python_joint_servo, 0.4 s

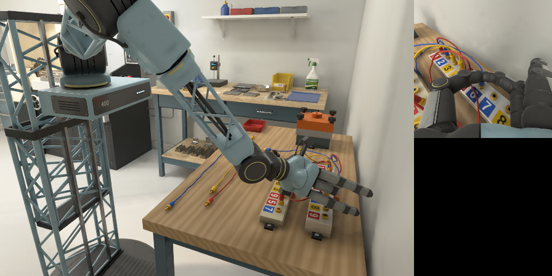R joints 44 72 39 104 118 32 -100, 868 12 958, 75 55 -36, 59 -81 0, 0, tips 0 -11 158, 30 107 171, 0 6 160, -30 96 176. Torso joints 651. Base. Camera 775 -762 1350, -32 88 -35, 94 34 0
arm.servo_j([0.765, 1.251, 0.680, 1.811, 2.058, 0.555, -1.750])
arm.gripper.move(0.000)
arm.move_thumb(0.000, -0.011, 0.158)
arm.move_index(0.030, 0.107, 0.171)
arm.move_middle(0.000, 0.006, 0.160)
arm.move_ring(-0.030, 0.096, 0.176)
torso.move(0.651)
base.move(0.000, 0.000, 0.000)

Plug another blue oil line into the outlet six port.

arm.servo_j([0.778, 1.254, 0.689, 1.817, 2.056, 0.544, -1.759])
arm.move_thumb(0.000, -0.002, 0.150)
arm.move_index(0.030, 0.111, 0.168)
arm.move_middle(0.000, -0.010, 0.147)
arm.move_ring(-0.030, 0.103, 0.172)
torso.move(0.649)
